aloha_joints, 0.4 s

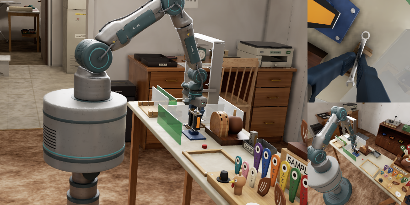R joints 10 51 105 10 21 -16, 567 -75 20, 6 6 -100, 4 100 6, 9. Torso joints 204. Base. Camera -861 -1468 658, 62 74 -26, 78 -63 7
[0.167, 0.885, 1.841, 0.180, 0.369, -0.287, 0.10, 0.204, 0.000, 0.000, 0.000]

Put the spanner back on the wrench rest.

[0.167, 0.886, 1.841, 0.181, 0.369, -0.287, 0.27, 0.204, 0.000, 0.000, 0.000]
